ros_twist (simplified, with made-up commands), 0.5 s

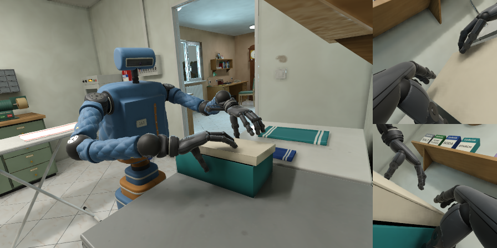R 742 -200 953, 50 48 -72, 51 50 70, 96, tips 17 -13 122, 29 106 123, 6 107 125, -18 107 121. L 758 -23 970, 39 -23 -89, -77 45 -45, 96, tips 17 13 122, 29 -106 123, 6 -107 125, -18 -107 121. Camera 1047 -694 1214, -63 73 -25, 77 63 -9

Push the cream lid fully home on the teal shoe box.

right_twist: {linear: {x: -0.001, y: 0.055, z: -0.001}, angular: {x: 0.00, y: 0.00, z: 0.00}}
right_gripper: {position: 0.096}
right_thumb: {thumb_x: 0.000, thumb_y: 0.000, thumb_z: 0.000}
right_index: {index_x: 0.000, index_y: 0.000, index_z: 0.000}
right_middle: {middle_x: 0.000, middle_y: 0.000, middle_z: 0.000}
right_ring: {ring_x: 0.000, ring_y: 0.000, ring_z: 0.000}
left_twist: {linear: {x: -0.001, y: -0.007, z: 0.007}, angular: {x: 0.00, y: 0.00, z: 0.00}}
left_gripper: {position: 0.096}
left_thumb: {thumb_x: 0.000, thumb_y: 0.000, thumb_z: 0.000}
left_index: {index_x: 0.000, index_y: 0.000, index_z: 0.000}
left_middle: {middle_x: 0.000, middle_y: 0.000, middle_z: 0.000}
left_ring: {ring_x: 0.000, ring_y: 0.000, ring_z: 0.000}
